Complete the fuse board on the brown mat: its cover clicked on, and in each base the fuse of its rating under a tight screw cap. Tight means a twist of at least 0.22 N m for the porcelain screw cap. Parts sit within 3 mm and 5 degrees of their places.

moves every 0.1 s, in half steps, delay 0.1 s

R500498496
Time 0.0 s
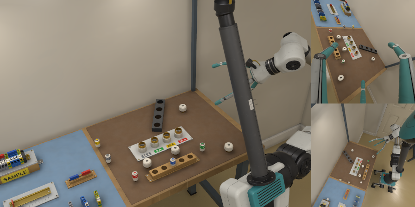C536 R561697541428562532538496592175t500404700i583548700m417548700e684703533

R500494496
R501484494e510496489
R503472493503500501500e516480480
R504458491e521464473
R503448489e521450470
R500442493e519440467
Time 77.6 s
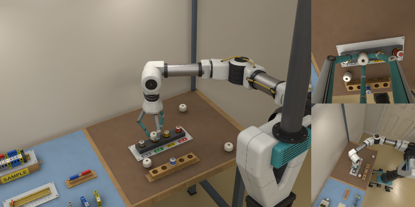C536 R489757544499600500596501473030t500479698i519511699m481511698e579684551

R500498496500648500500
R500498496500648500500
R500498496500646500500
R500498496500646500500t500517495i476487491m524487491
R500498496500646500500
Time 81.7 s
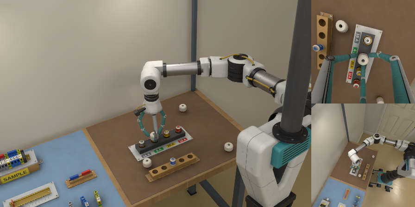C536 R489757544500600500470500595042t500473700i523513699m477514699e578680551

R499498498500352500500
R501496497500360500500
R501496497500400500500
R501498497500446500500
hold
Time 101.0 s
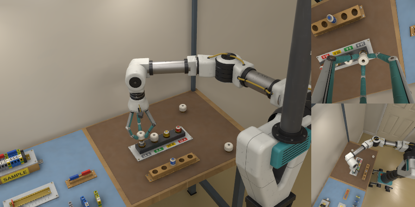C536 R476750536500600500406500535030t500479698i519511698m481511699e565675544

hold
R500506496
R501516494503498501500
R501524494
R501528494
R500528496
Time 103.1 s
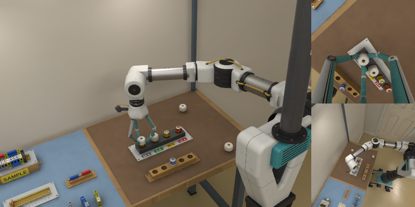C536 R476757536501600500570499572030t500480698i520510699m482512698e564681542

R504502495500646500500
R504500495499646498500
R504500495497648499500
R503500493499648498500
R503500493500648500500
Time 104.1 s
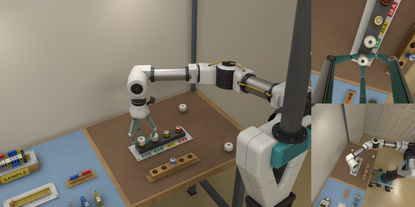C536 R476758536499600499522499402030t500479698i517510698m480510699e566684543

R500500493500648500500
R500500493500648500500
R500500496500648500500e500518496
R500500496500640500500t500519494m523488492
R500498496500598500500
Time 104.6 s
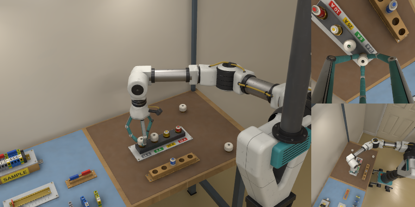C536 R476758536498600500424499435030t500479698i517511698m479510699e566686543

R500498496500552500500
Ri479488492m522486492
hold
hold
hold
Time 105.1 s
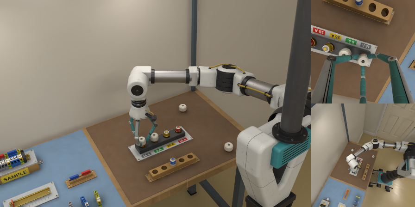C536 R476758536498600501404499473030t500480698i517510698m480511699e566687543

R499498498500498500500t500509498i489494497m512493497
R499498498500488500500t500501500i500500501m501500500
R498498501499448498500t500499500i501500500m499501500
R498500501501402497500t500499500i501501500m499501500
R497500502501368497500t500498499i501501499m499501499
R497498499501354497500m499501500
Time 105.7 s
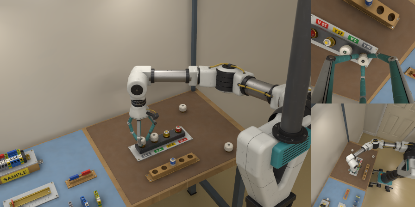C536 R476758536499600500414499450035t500477699i519512699m478512699e566687543

R499498498501352497500i501499499
R501496497502350499500
R501496497500350500500
R501498497500350500500
R501498497500350500500i499500500
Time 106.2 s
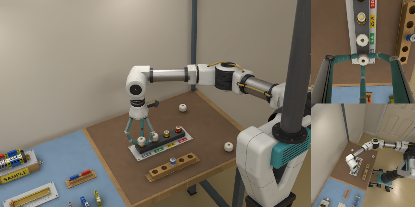C536 R476758537500600500504500400037t500476698i521512698m477512699e565684543

R499498498500350500500t500499501i501501501
R499498498500350500500t500498501i502501501m500501500
R501498497500350500500
R501498497501350502500t500499501
R501496497501350502500t500499501i501501500
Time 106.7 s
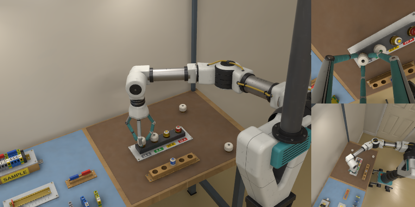C536 R476758537500600500591500459039t500474699i522513699m477513699e565683543

R499498498500350500500m499500500
R499498498500350500500t500499500
R498498497500350500500
R501498497500350500500
R501498497500350500500
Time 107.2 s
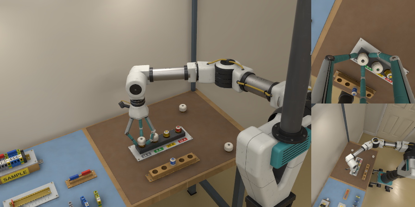C536 R476758537500600500578500563042t500473699i523514699m476513699e565681543

R501498497500350500500
R499498498500350500500
R501496497500350500500
R501496497500350500500
R500496496500350500500
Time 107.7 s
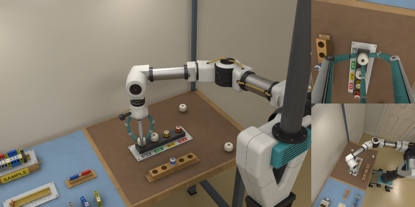C536 R476758537500600500479500598042t500473699i523514699m476513699e565680543

R499498498500350500500
R499498498500358500500
R499498498500398500500
hold
hold
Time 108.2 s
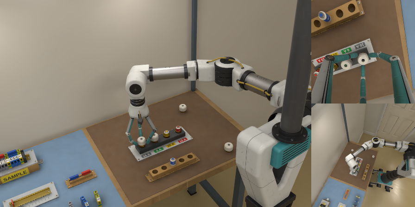C536 R476757537500600500405500532042t500473699i523514699m476513699e565679543

hold
hold
R501498497500502500500t500502500i499499500m502499500
R501498497500504500500t500504500i497498500m504498500
R501498497500508500500t500504500m504498500
R500500496500512500500t500504500i497498500m504498500
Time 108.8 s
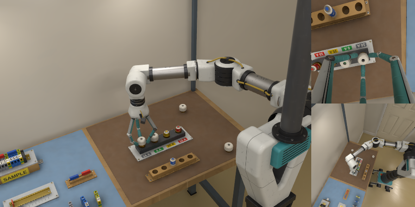C536 R476757537500600500403500525038t500475699i522513699m478512699e565679543

R500500496500530500500t500504500i497498500m504498500
R501498497502554499500t500501500i500499500m501500500
R501498497502588499500t500509497i489494496m512493496
R499498498500616500500t500518493i476488491m523485490
R499500498500634500500t500524491i468484487m530480486
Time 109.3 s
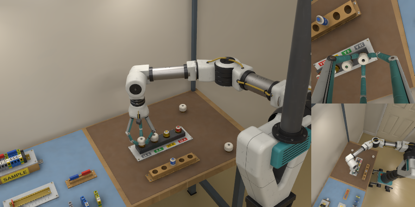C536 R476758537500600500414500552033t500478699i521511699m482512699e565679543

R499498498500642500500
R501498497500646500500i470485488
R501498497500646500500
R501498497500646500500e502512499
R499498498502644499500
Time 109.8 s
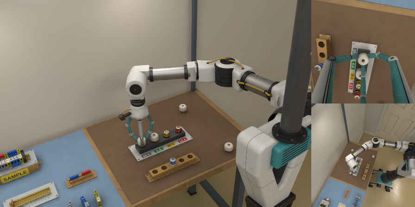C536 R476758536500600499500501600030t500479698i519511698m482511699e565680543

R499498498502644499500
R501498497502644499500
R501498497500646500500
R501498497500646500500
R501498497500646500500
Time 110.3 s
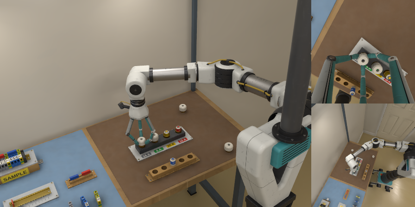C536 R476758536500600500587500549030t500479698i518511698m482510699e565682543

R501498497500644500500
R501498497500644500500
R501498497502646499500
R501498497502646499500
R501498497502646499500
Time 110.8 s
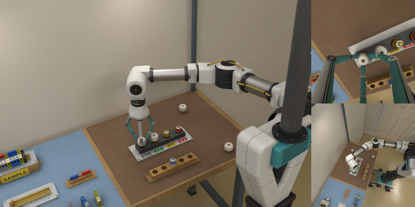C536 R476758536500600500585500447030t500479698i518511698m482510699e565683543

R501498497500644500500
R501498497500644500500
R501498497500644500500
R502498496500646500500e498516497
R502498496500646500500
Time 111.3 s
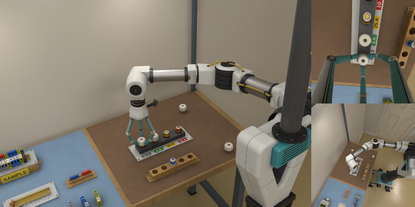C536 R476758537500600500484500401030t500479698i518511698m482510699e565684543

R502498496500646500500
R501498497502644499500
R500498496500636500500
R500498496500598500500
hold
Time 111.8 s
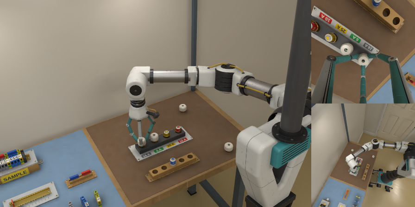C536 R476759536500600500410500456030t500479698i518511698m482510699e565687542

R501498497500518500500
hold
hold
hold
R500498496500498500500t500511497i485492495m515490495
R500498496502490499500t500500501i500500501m500500501
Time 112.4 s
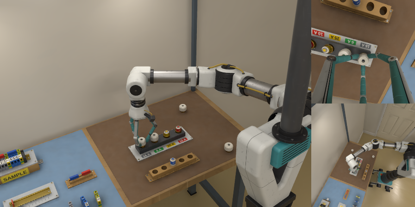C536 R476759536500600500403500477030t500479698i518511698m482510699e565687542

R500498496502452499500t500499500i501500500m499500500
R501498497502408499500t500499500i502500500m499501500
R501498497500376500500t500498499i502500499m500501499
R501498497500364500500i502501500
R501498497500362500500m500501500
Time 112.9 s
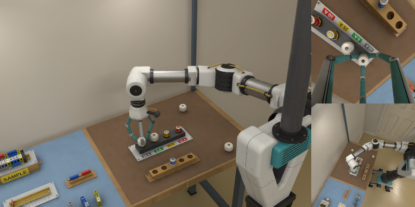C536 R476758536500600500427500431036t500476698i521512699m478512699e565686542

R501498497500360500500m500501500
R499498498500360500500t500501500
R499498498500360500500t500501500
R498498497500360500500t500499501i501500500m499501500
R500496496500360500500
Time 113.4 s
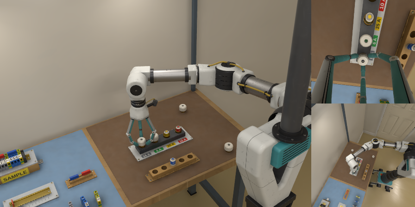C536 R476759536500600500521500402037t500476698i521513699m478513699e565684543

R501496497502360499500
R501498497502360499500
R501498497500360500500
R501498497500360500500t500499500i501501500m499500500
R499496498500360500500
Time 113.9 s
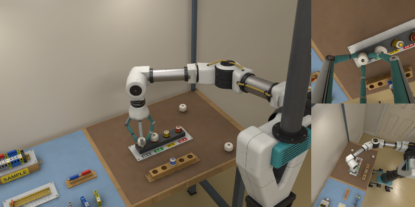C536 R476758536500600500598500478039t500474699i522513699m477513699e565682543

R499498498501360502500t500499500
R499498498500360500500
R501498497500362500500t500499500
R501498497500362500500
R500498496500360500500
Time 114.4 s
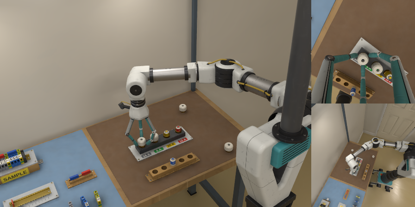C536 R476758536500600500576500565041t500473699i523514699m477513699e565681543

R501498497500360500500
R501498497500360500500
R501498497500360500500
R499496498500360500500
R499496498500360500500
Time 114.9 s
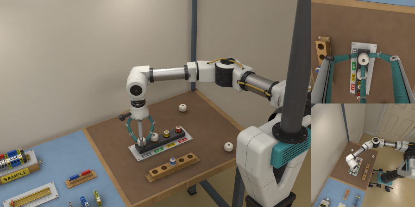C536 R476758536500600500483500599042t500473699i523514699m477513699e565680543

R499496498500360500500
R501498497500360500500
R501498497500368500500
R501498497500406500500
R500498496502450499500
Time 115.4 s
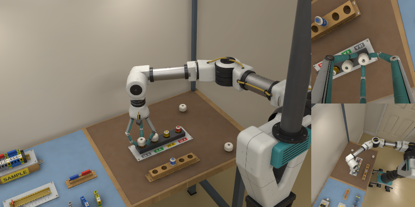C536 R476758536500600500408500539042t500473699i523514699m477513699e565679543

hold
hold
R499498498500500500500
hold
hold
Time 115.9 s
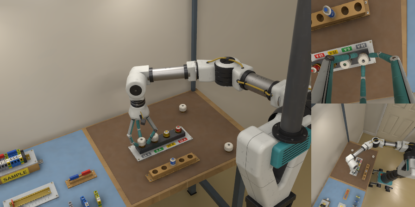C536 R476758536500600500403500526042t500473699i523514699m477513699e565679543

R501498497500502500500t500504500i497498500m504498500
R501498497500504500500
R501498497500508500500t500504500m504498500
R501498497500514500500t500504500i497498500m504498500
R501498497500530500500i497498501m499500500
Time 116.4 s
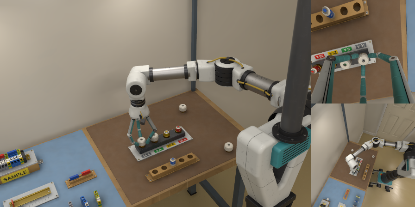C536 R476758536500600500404500529035t500477699i521512699m480512700e565679543

R501498497500552500500t500500501i499500500m502499499
R500500496500586500500t500508497i488494496m513491495
R499500498500612500500t500516494i478489491m523485491
R499500498500630500500t500516494i478489492
R499498498500636500500
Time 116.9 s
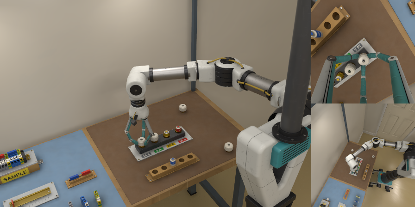C536 R476758536500600500433500574031t500479698i519510699m481512699e565680543

R501498497500638500500e500510500
R501498497500638500500
R501498497500640500500i478491492
R501498497500640500500
R502498499500640500500
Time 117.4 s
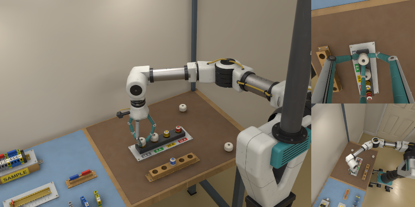C536 R476759536500600500527501596031t500479698i520510699m481512699e565681543

R502498499500638500500t500517495i475489491m523484491
R502498499500638500500t500520493i472487489m526483489
R501498497500638500500t500523492i469486487m529482487
R501498497499638498500
R501498497499638498500m530482487
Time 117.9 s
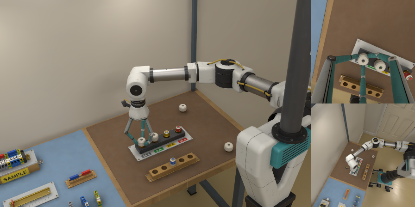C536 R476759536499600500596501527030t500479698i519510698m481511699e565682543

R501498497500640500500i470486488
R502496496502640499500e498514497
R502496496500640500500t500519494i474488490m526484490
R501498497500638500500t500516495i478490492m523487492
R501498497500638500500t500519494i475489491m526485490
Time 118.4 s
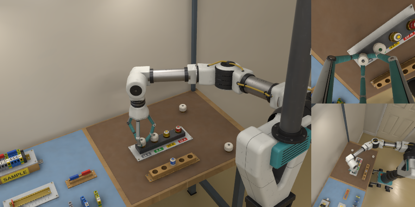C536 R476759537500600500566500425030t500479698i518511698m481511699e566684543

R500498496500638500500t500517495i478490492m524487491
R500498496500638500500t500515496i480491493m522488492
R500498496500638500500t500516495i477491492m523485491
R501498497500640500500t500519494i472491490m523481490
R500498496500632500500t500521493i467495488m524475488
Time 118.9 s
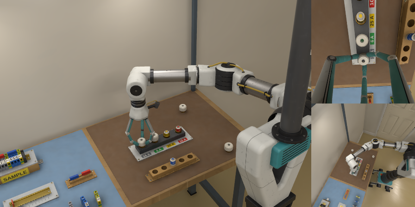C536 R476759537499600500481500402030t500480698i521505698m484516699e565685543

R500498496500594500500t500522492i464498487m524472487
R500496496500552500500i463500488m522469487
Ri462504488m520465486
Ri464506489m518464487
Ri464508489m517462487
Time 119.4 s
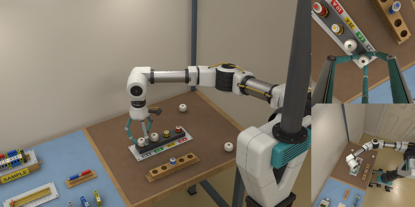C536 R476759536500600500435500424029t500480698i520502698m487519699e566686543

Ri464508489m517461486
R496496498500500500500t500511497i483500496m511482495
Rt500501500i501498500m501501500
Rt500499500i502498500m500501500
R497498499i502500500m499501500
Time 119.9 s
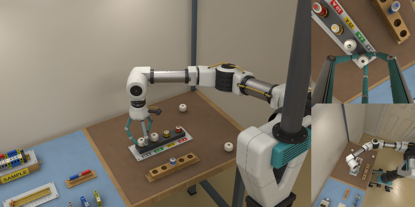C536 R476759536500600500435500424032t500478698i521503698m487520699e565686542

R502480499500492500500t500499500m498500500
R508446497500478500500t500499500i501502500m497501500
R527412497500456500500t500493500i505508500m491500500
R553396495502432499500t500492500i505510500m491498500
R584404495502412499500t500495501i503508501m492496500
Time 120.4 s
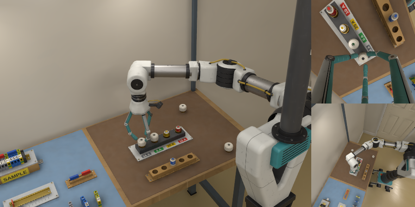C536 R478750536500600500447500415042t500473698i525508698m480520699e566683544

R609424493500400500500i501504501
R626446494499392498500t500500501i500502501m498498500
R637470492499386498500
R639486493501382497500m499499500
R640500490501378497500
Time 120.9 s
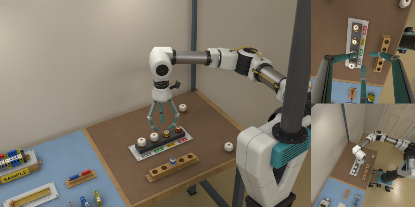C536 R503737536499600501521501402049t500469700i527515700m474516699e586676555

R640510490501376497500
R638520491499376498500
R638526491499376498500
R636532491499378498500
R634536492501382497500
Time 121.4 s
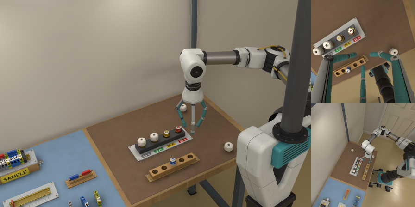C536 R533740534499600500590501457049t500469700i527515700m473515699e614678561

R631542491501386497500
R630548492501392497500
R625554492499398498500
R611558492499416498500
R587558492499438498500
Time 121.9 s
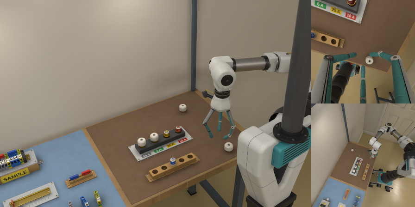C536 R561750533499600500594501535049t500469700i527515700m473515699e643682557

R556548495499462498500
R528528496
hold
R501500497502498499500
hold
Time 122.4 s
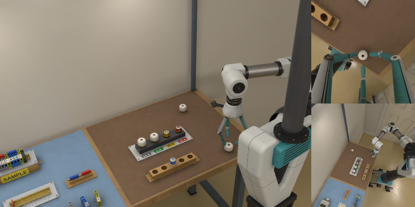C536 R571758532500600499583501555049t500469700i527515700m473515699e657684553

hold
hold
hold
R496516498
R496532498
R496546498e505510497
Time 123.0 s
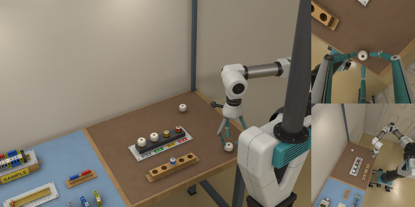C536 R570760532500600500583500556049t500469700i527515700m473515699e656684553

R499542498
R498528497
hold
hold
R499498498
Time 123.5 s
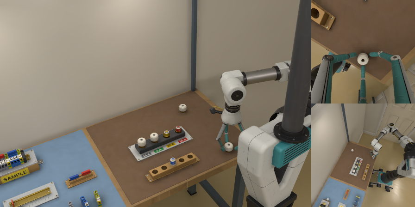C536 R570767532500600500583500556049t500469700i527515700m473515699e655686553

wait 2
Rt500506500i495498500m504498500
Rt500511500i490495500m509495500
Rt500503499i496498499m504498499
Rt500509497i488493496m512493497
Rt500516495i480489493m520489493
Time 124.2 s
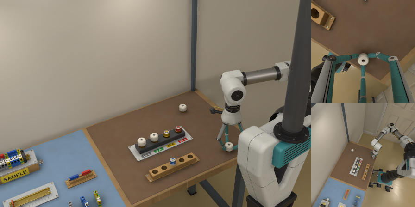C536 R570767532500600500583500556035t500476699i521512699m479512699e656686553

R501498497500498500500t500520494i476486491m524486491
Rm523487492
R496494498500496500500t500517495m523486492
R482476504500486500500
R460456516500466500500
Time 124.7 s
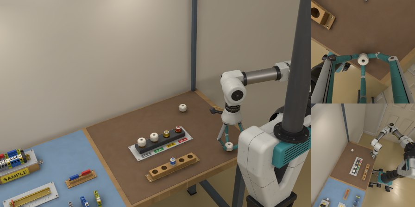C536 R570766532500600500582500557030t500479698i518511698m481511698e656686553

R434442530500434500500
R414440540500404500500
R403446544500382500500
R400452544500374500500
R400460544501370502500
